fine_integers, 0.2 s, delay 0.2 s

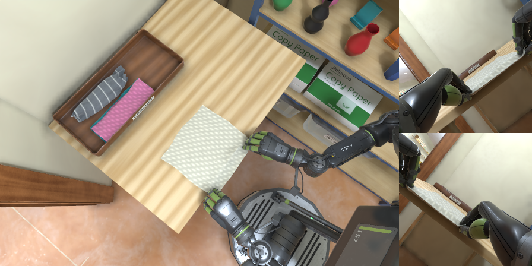R 429 -135 15, 69 15 -71, 69 15 70, 0, tips 15 40 125, 22 52 126, 4 48 127, -13 47 122, -28 49 109. L 432 60 16, 68 -16 -72, -70 17 -70, 0, tips 14 -39 126, 23 -48 125, 5 -49 125, -13 -47 122, -28 -49 109. Base. Camera 458 121 933, 14 -21 -97, -81 -59 1
42918,-13520,1518,15859,19733,8060,0,1508,3967,12547,2185,5231,12619,392,4848,12650,-1287,4675,12194,-2769,4923,10941,43246,6047,1648,-15753,19965,-8053,0,1392,-3886,12578,2271,-4849,12499,458,-4892,12512,-1261,-4652,12160,-2806,-4873,10943,0,0,0

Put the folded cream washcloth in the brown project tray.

43463,-13500,3877,15960,19857,7919,0,1665,5864,11869,1967,4135,12228,456,4216,12337,-1285,4715,12190,-2766,4989,10937,43741,6026,3933,-15827,20096,-7867,0,1624,-5907,11890,2048,-3980,12137,430,-4557,12345,-1263,-4706,12165,-2798,-4869,10943,18,-2,-2
